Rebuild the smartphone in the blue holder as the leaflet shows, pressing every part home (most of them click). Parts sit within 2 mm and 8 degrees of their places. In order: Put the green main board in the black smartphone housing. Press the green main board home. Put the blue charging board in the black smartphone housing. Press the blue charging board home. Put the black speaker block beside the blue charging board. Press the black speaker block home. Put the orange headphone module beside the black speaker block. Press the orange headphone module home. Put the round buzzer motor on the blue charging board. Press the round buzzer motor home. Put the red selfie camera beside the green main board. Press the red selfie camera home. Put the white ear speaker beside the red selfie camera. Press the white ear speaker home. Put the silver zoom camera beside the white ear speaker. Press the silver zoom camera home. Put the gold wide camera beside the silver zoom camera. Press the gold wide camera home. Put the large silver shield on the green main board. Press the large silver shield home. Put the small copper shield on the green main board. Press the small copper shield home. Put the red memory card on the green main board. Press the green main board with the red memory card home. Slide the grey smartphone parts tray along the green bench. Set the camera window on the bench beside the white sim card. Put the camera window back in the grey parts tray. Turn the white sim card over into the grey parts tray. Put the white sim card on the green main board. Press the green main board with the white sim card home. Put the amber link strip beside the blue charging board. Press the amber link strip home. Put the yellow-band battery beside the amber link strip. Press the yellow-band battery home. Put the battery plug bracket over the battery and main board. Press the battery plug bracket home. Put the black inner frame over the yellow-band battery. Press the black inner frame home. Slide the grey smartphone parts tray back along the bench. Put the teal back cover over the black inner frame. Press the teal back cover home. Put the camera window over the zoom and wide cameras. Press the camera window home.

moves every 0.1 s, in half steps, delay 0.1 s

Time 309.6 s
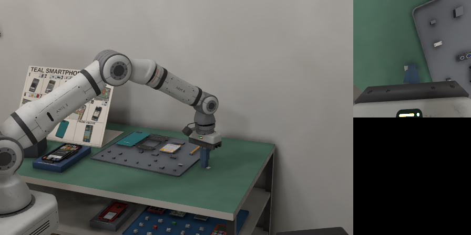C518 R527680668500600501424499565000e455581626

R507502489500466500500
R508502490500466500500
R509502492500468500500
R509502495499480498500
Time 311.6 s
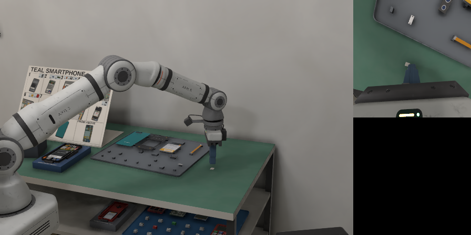C518 R534676668499600500507500600000e458585625

R509500504500552500500
R507500503500538500500
R503500501500524500500
hold
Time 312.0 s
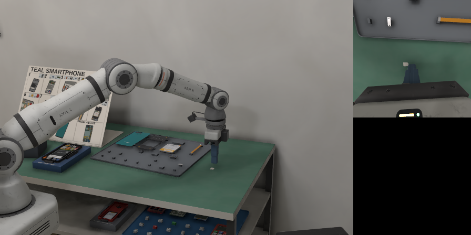C518 R536676669499600500535500594000e459587625

R500498500
R500498500502500499500
hold
hold
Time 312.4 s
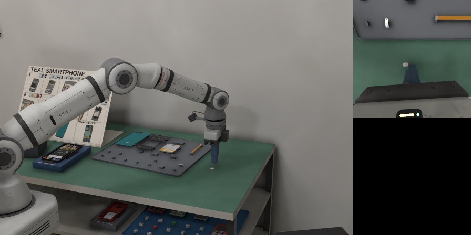C518 R536676669500600501538499593000e459587625

R500500500
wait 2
R498510501
R498518504
R498518504497500499500
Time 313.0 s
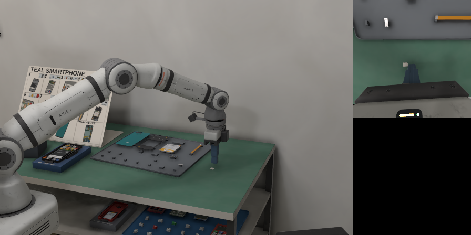C518 R536677669500600501538499593000e459588625

R498510501
R500508500500500500500
R500508500
hold
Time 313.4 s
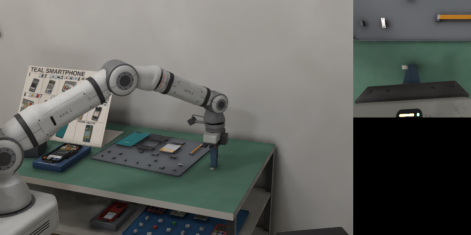C518 R535680669500600500538500593000e460589626

hold
R498502497
R496502493
R497502490
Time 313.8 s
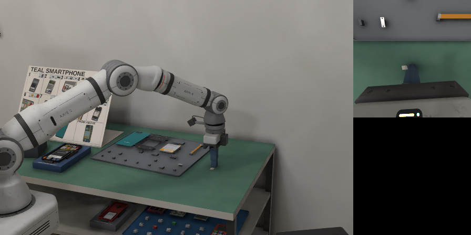C518 R535680669500600500538500593000e460589626

R495502489
R495502489
R495502484
R494502483
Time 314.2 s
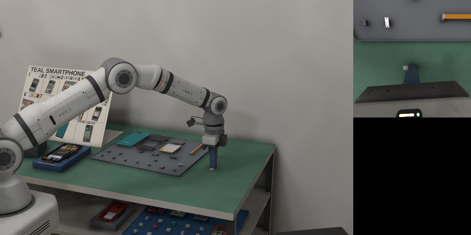C518 R534680667500600501538500593000e459587625

R492502479
R491502477
R491502477
R492502479
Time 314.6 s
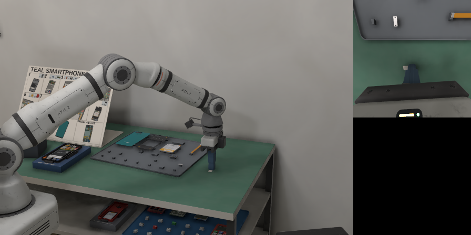C518 R533680663500600500538500593000e458583623

R492502479
R492502479
R494502478
R493502476
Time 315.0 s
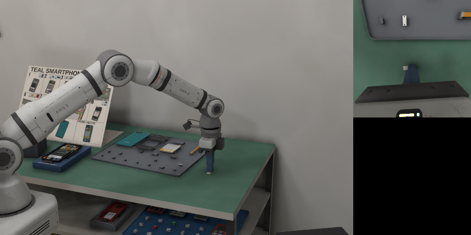C518 R531680659500600500538500593000e457580621

R491502477
R492502479
R492502479
R492502479
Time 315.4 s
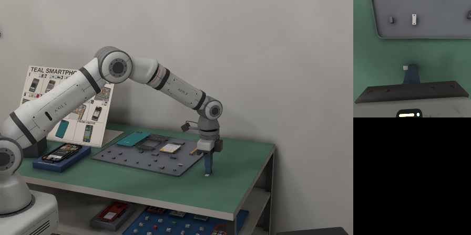C518 R529680654500600501538500593000e456577618

R492502479
R492502479
R491502477
R494502478
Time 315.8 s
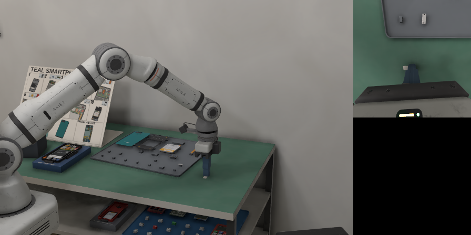C518 R528680650500600501538500593000e455574616

R495502480
R492502479
R492502479
R492502479
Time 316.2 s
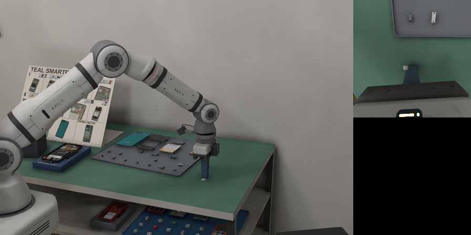C518 R526680645500600500538500593000e454571613

R493502481
R494502487
hold
hold
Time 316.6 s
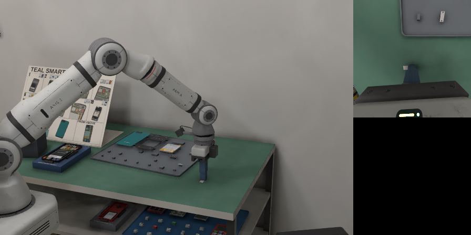C518 R525680642500600500538500593000e454570612

hold
R498502492
R495502484
R492502479
R492502479
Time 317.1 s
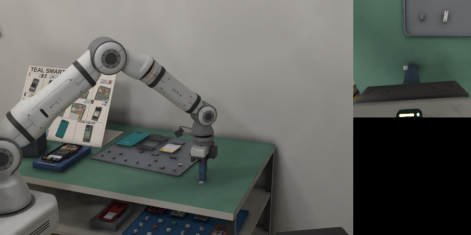C518 R524680640500600501538500593000e453569611

R492502479
R491502477
R492502479
R492502479
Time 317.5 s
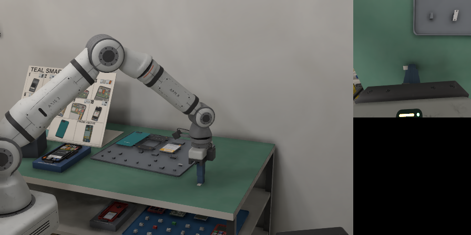C518 R522680636500600500538500593000e452567609

R494502478
R494502478
R492502479
R492502479
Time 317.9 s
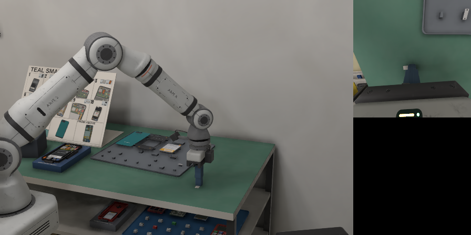C518 R520680631500600501538499593000e451564606

R492502479
R492502479
R492502479
R492502479
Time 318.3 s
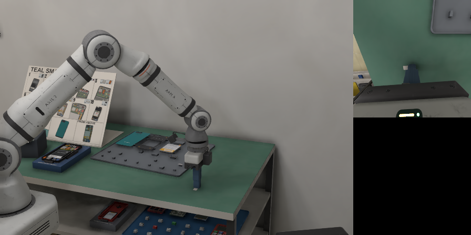C518 R519680627500600500538500593000e450563605

R494502478
R492502479
R492502479
R492502479
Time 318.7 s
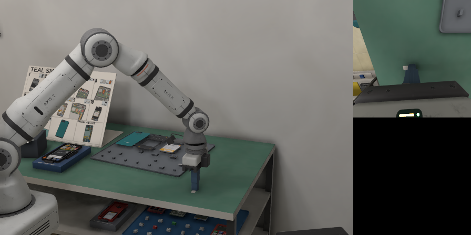C518 R517680623500600500538500593000e450561603

R491500477
R493502476
R493502481
R493502481
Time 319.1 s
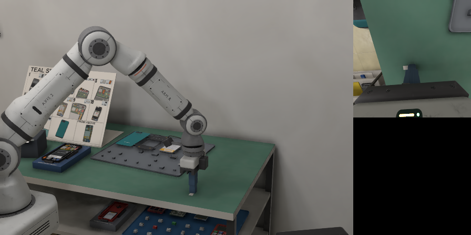C518 R515680619500600500538500593000e449560600

R492502479
R492502479
R494502478
R492502479
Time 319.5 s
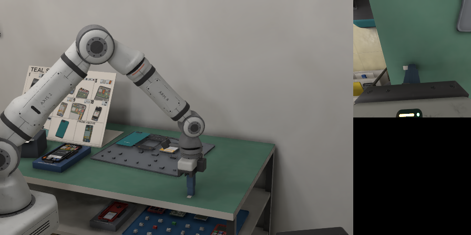C518 R514680615500600501538499593000e448558598

R494500483
R494502487
hold
hold
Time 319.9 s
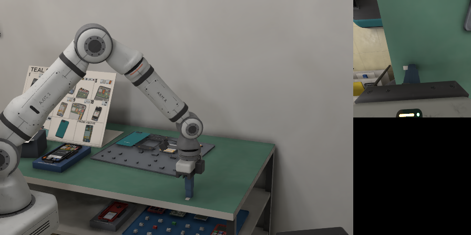C518 R512680611500600500538500593000e447557596

hold
R500502496
R498502492
R496502486
R494502483
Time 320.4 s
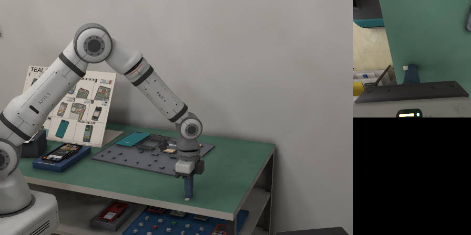C518 R512680610500600500538500593000e447557596

R493502481
R493502481
R494502483
R494502483
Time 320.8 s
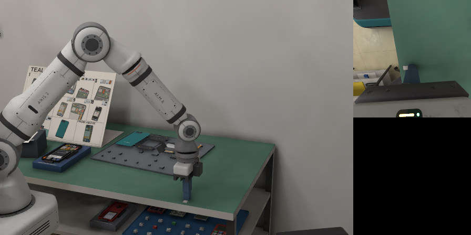C518 R511680607500600501538499593000e446556594

R493502485
R495502489
R498502492
R499502494
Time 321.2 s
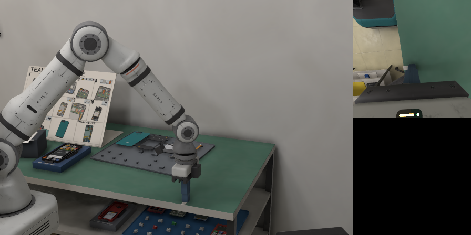C518 R509680604500600500538500593000e445555593

R500502496
R500502496
hold
hold
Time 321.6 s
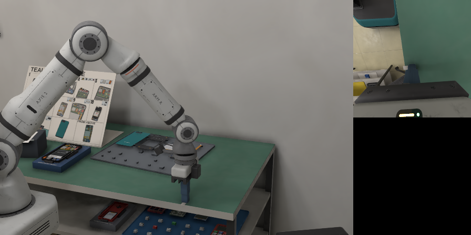C518 R509680603500600500538500593000e445555592

hold
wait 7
R501500502
R502500503
R503496505
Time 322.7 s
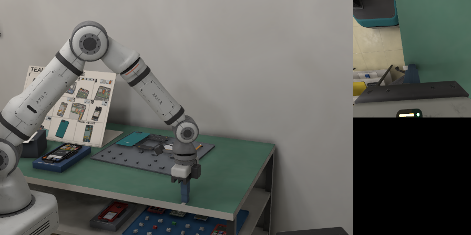C518 R509680603500600500538500593000e445555592

R504490507
R502478503
R500466500502502499500
R498466497508514498500
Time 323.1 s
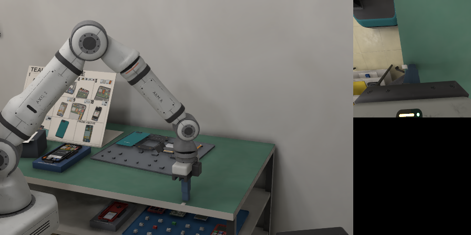C518 R510678604500600500538500593000e444554592

R497476490517528494518
R496488486529544494500
R493496485537554496500
R492500484541558498500
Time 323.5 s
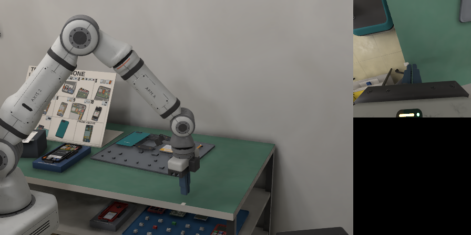C518 R509673603505599512555487582007e440550588

R492500484544558499500
R494500483545558505500
R495500484548556510500
R494502487551552514500
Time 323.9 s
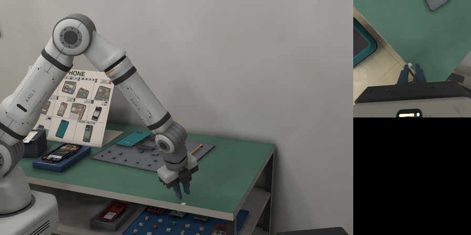C518 R508672599516591539584467543018e438549579

R493502485550550517500
R493502485552548520500
R495500484554544523500
R496500486552540524500
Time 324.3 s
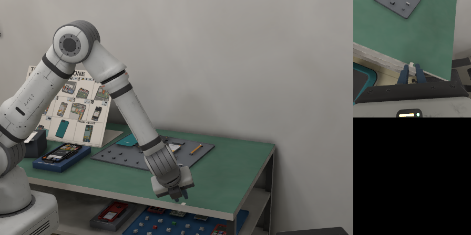C518 R506673596525573563595471496018e441552569

R495500489548534525500
R496506493537524519500
R499512498524514513500
R503516505514506508500
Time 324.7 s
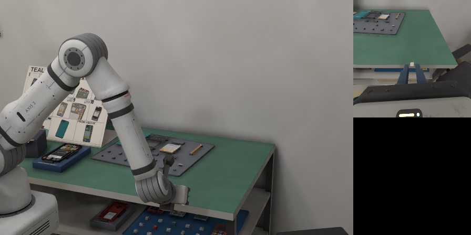C518 R506674593533552579593496464018e448560558

R503516510
R503518510
R501516509500500500500
R501510506
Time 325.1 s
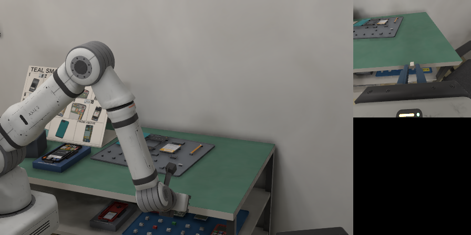C518 R506677594533549581593500463018e451563558

hold
hold
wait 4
R503502505
R505506511
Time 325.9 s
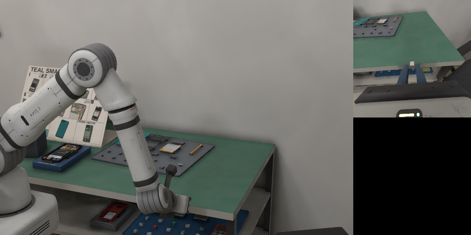C518 R506678595533549581593500463018e451564558

R504508514
R505508511
R502506508
R503502505
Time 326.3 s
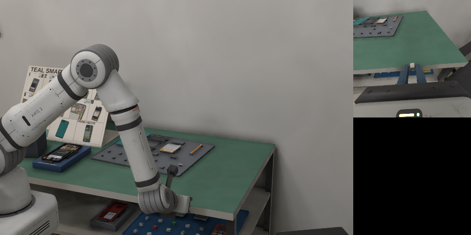C518 R507680598533549581593500463018e453565560

R502500503
hold
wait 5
R500500500500500500493
hold
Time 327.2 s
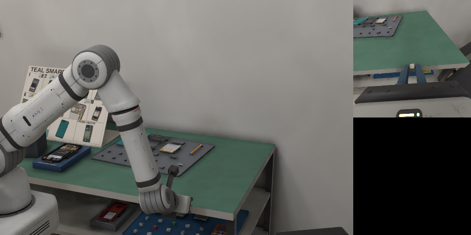C518 R508680598533549581593500463018e453566560

hold
hold
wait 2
R500496500
R500490504
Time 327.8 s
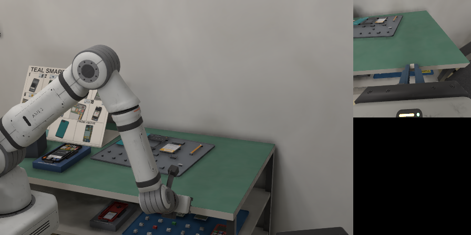C518 R508680598533549581593500463012e453565560

R502482508
R506476513
R507470519
R510466524
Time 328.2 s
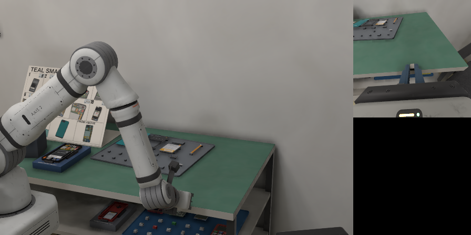C518 R509676600533549581593500463012e451562563

R513462532499500498500
R512460539496496493500
R503468540487482482500
R491478536478470471500
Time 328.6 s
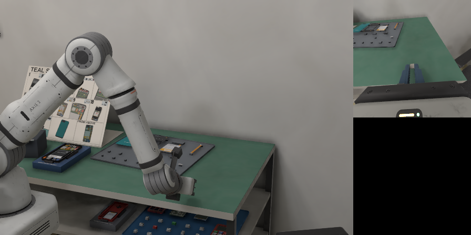C518 R511668608532550580594495466012e447556569

R484486531474462464500
R480492529473456460500
R481494526473452460500
R481494526473452460500
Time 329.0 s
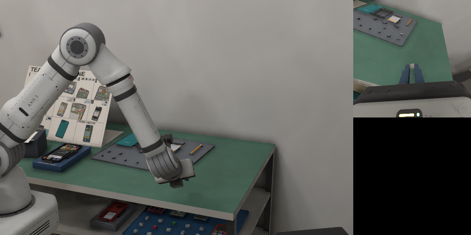C518 R508665614525557578595469493012e443553574

R479492527476450461500
R479494527479448461500
R481494526482448462500
R479494527483446464500
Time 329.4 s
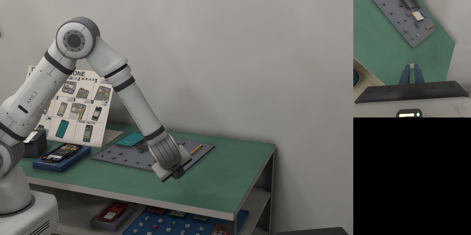C518 R503664621514566573572443539012e439550580

R479494527484446465500
R481494526486444466500
R479492527489444467500
R479494527490442468500
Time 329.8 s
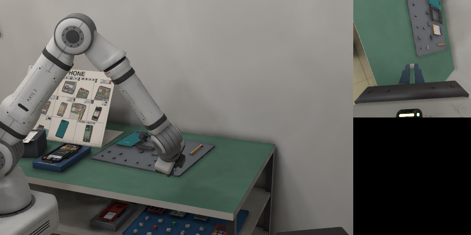C518 R499663626504572569538435565012e438548583

R480494529493442469500
R482496528496442470500
R480496529496440470500
R481498530498438471500
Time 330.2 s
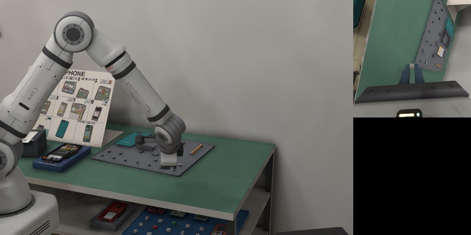C518 R494661633492577563484436575012e437548589

R481500535501438474500
R482500536503440475500
R482502536506440475500
R485502537506438475500
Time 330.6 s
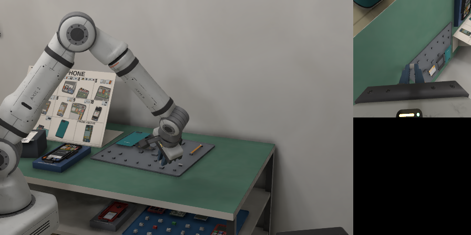C518 R490661639481579558445443560012e437549593

R485504537509438476500
R483504538513438478500
R483502538514438480500
R483502538515438482500
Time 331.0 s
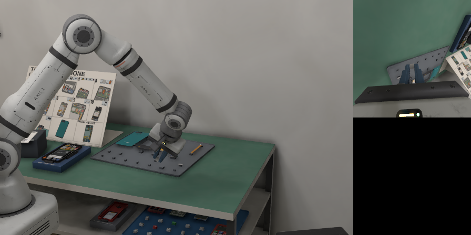C518 R487662647470580552415453523012e440551598

R483504538517438482500
R485504537520440483500
R483504538521440485500
R483502538524440485500
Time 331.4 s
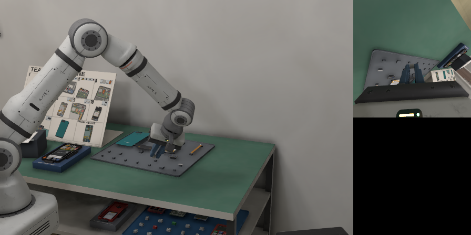C518 R483663657457579544410468470012e443556606

R483504538525440487500
R483504538528440488500
R485504537529442490500
R486504534528446492500
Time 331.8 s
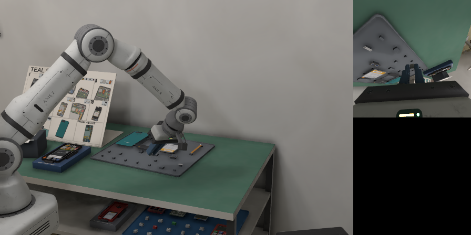C518 R480664664447576538428483433012e445560612

R488512526523460495500
R492524517517474497500
R498532508508488498500
R499536503502496499500
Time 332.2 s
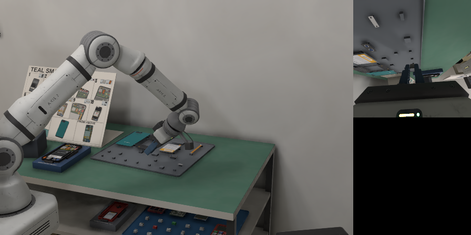C518 R477668670440573532453501412012e449567618

R500528500
R500518500
hold
hold
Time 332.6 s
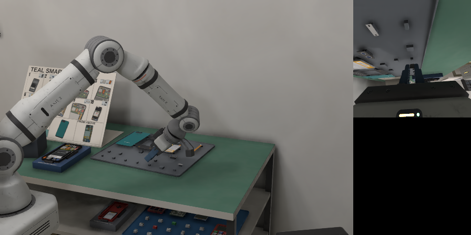C518 R477673670439573532454501411012e451569619

hold
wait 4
R499506498
R499512498
R500514500
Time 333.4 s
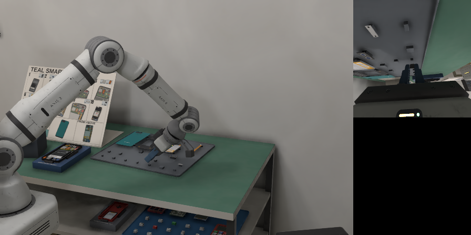C518 R477674670440573532454501411012e451570619

R500510500
R500506500
R500504500
hold
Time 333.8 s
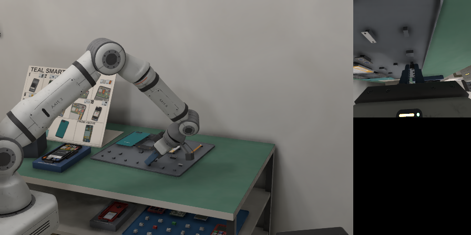C518 R477676670440573532454501411012e452571619

hold
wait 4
R500502500500500500507
hold
hold
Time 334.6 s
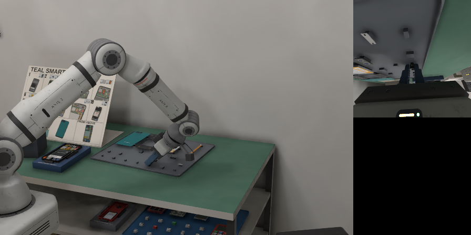C518 R477676670440573532454501411014e452571619

hold
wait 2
R503494498
R507488496
R509478495
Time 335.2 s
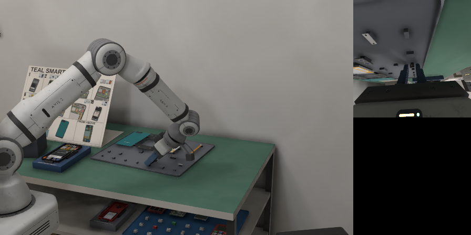C518 R478675670440573532454501411019e452571619

R509472495498500497500
R507476496491500482500
R502486496484500465500
R497490499475498452500
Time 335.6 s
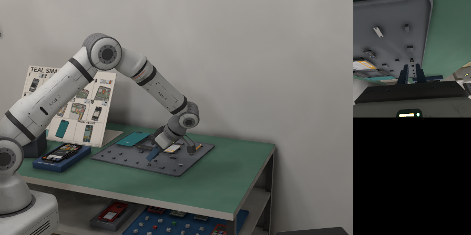C518 R479671669447580529454501411019e449567618

R497494499469500442500
R498494501466500436500
R498494501466500436500
R498496501466500436500
